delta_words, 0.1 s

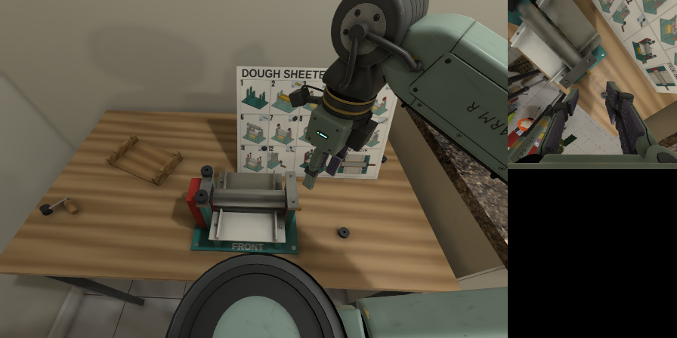R 122 326 248, -1 100 -1, 70 1 71, 46. Base. Head 2 52. Camera 1341, 0 79 62, 100 0 0

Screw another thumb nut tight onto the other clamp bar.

R right 28 down 24 near 8 ccw 10 B500500500
